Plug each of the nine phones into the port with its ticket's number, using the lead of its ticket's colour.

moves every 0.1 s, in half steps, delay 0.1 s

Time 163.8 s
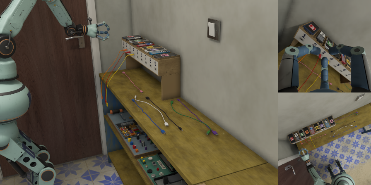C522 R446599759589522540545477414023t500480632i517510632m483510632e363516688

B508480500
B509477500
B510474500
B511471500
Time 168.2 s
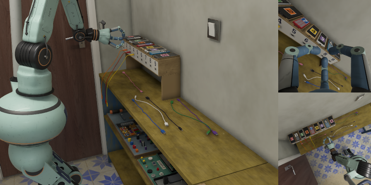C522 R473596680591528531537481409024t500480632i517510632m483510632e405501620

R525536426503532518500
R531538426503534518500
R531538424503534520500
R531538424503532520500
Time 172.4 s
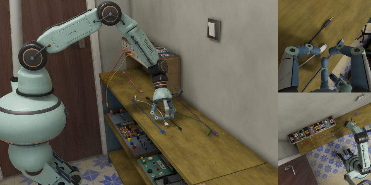C522 R523672578509585448422473444024t500480632i517510632m483510632e466548602

R502516494
R502512498
hold
R500504500
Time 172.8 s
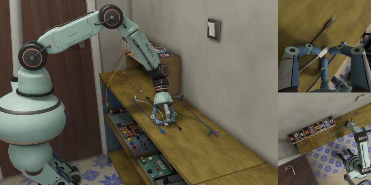C522 R523674577509585448422474444023t500481632i517510632m483510632e467550602

Rt500499501
hold
hold
R500506500t500498501
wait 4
R500506500t500504501i496498501m504498501
Rm504498500
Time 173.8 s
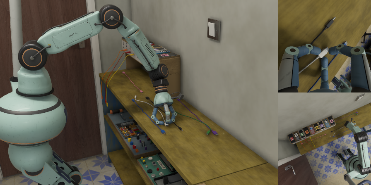C522 R523675577509585448422474444022t500481632i516509632m484510632e467550602

R498506498t500505500i496498500m504497500
Rt500505500i495497500m504497500
Rt500500499i495497500m500499500
Ri495497500
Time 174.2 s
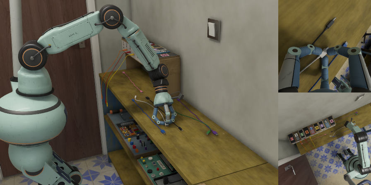C522 R523675577509585448422474443014t500484633i511506633m487509634e467550602

Ri495497499m499499499
Ri495497500
Ri495497500
Ri498499500
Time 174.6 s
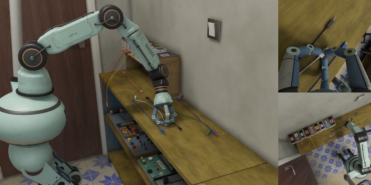C522 R523675577509585448422474444011t500483632i506503633m486508633e467550602

Rt500502499i497498497m503498498
Rt500504498i496497496m506497497
Rm505497497
hold
R498506498
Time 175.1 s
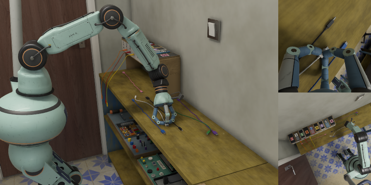C522 R523675577509585448422474444007t500484632i503501630m487509632e467551602

hold
Ri499500500
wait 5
R498504498
R498500498
R498492498
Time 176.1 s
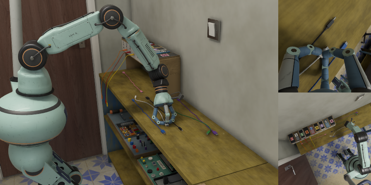C522 R523675577509585448422474444007t500484632i502501630m487509632e467550602

R500486498498496500500
R502484496500490500500t500503499
R502484496500482500500i500500501m503497498
R502486494498476500500
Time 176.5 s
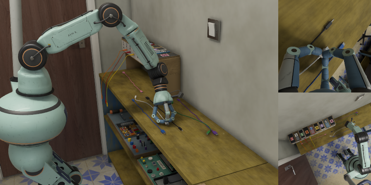C522 R523672576513585449426474438007t500484632i502501630m488509632e465547601

R503490492498472500500
R505494490500468500500m503496498
R503498488500464500500
R503500488500464500500
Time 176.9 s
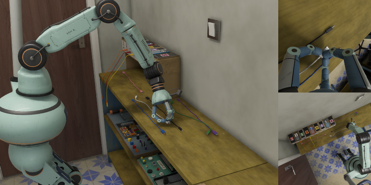C522 R524670574525585453443473422007t500484632i502501630m488509633e464542599

R505500490500466500500
R505500490500466500500
R503500490500466500500
R503500490500468500500
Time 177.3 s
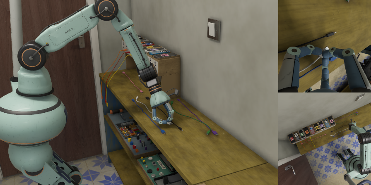C522 R526670572536585461464473410007t500484633i502501630m488509633e463539596

R503500492500470500500
R503500492500472500500
R503500492500474500500
R503498492500476500500
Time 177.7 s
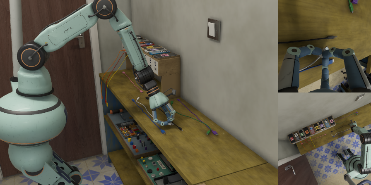C522 R527670571543585469484473405007t500484633i502501630m488509633e462538592

R503500492500476500500
R503500492500478500500
R504500494500480500500
R504500494500480500500
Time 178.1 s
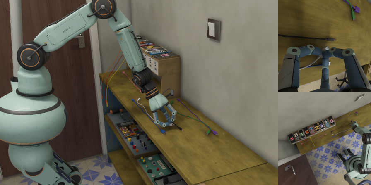C522 R527670569548585477500474404007t500484633i502501630m488509633e462537588

R504500494500480500500
R502500494500480500500
R502498494500480500500
R504498494500480500500
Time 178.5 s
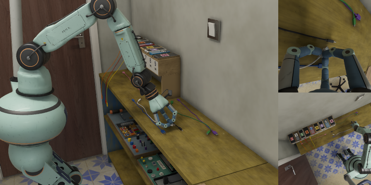C522 R528670568550585484514474405007t500484633i502501630m488509633e462537584

R504500494500480500500
R504502494500480500500
R504500494500480500500
R504500494500480500500
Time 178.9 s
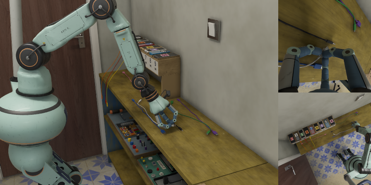C522 R529670567552585492528474408007t500484633i502501630m488509633e462537581

R504500494500480500500
R504500494500480500500
R503500492500480500500
R504500494500478500500
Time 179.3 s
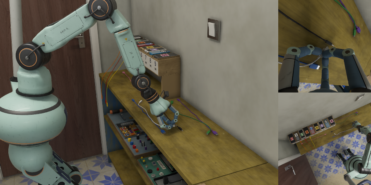C522 R530670566553585499541474413007t500484633i502501630m488509633e462537577

R502500494500480500500
R502500494500482500500
R504500496500486500500
R502500496500490500500
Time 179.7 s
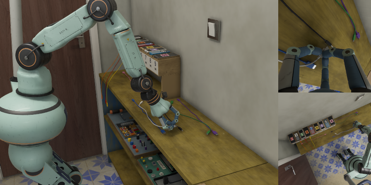C522 R530670565553585506552474419007t500484633i502501630m488509633e462538573

R500500498500494500500
R500500500500496500500t500502499i500500499
hold
hold
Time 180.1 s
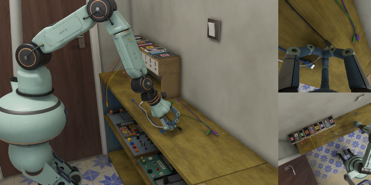C522 R530670565552585508555474421006t500484633i502501630m488509633e462538573

R502502500500498500500i501501501m502497498
R506502502500494500500
R514502503500488500500
R520502505500484500500
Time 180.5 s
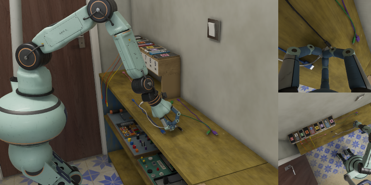C522 R532671565552585511559474424007t500484633i503502630m488509633e462539572

R522504505500482500500
R522504505500482500500
R522506505500486500500
R520506505500490500500
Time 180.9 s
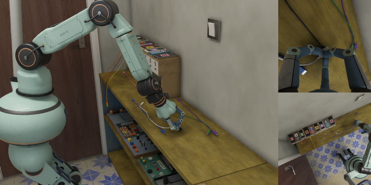C522 R537672566550585517568474431007t500484633i503502630m488509633e464542571

R516508505500494500500
R512508503
R508506503
R504504502
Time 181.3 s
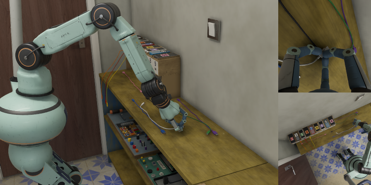C522 R539673567550585518570474433007t500484633i503502630m488509633e465545571

R504502502
hold
hold
R500502500i499499500m503496498
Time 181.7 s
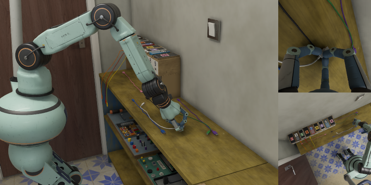C522 R540673567550585518570474433007t500484633i503502630m488509633e465545571

Rm502497498
Rt500501500i499500500m501499500
Rt500499500i501501500m499501500
Rt500496500i503502500m497502500
Rt500494500i505503500m495503500
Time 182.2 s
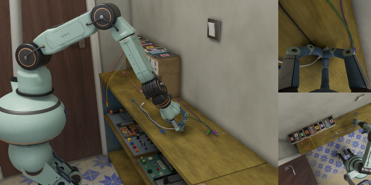C522 R540673567550585518570474433008t500484633i503502630m487510633e465545571

Rt500492500i517509501m492503500
Rt500493500i514508502m496501500
Rt500498500m498499500
Rt500502500
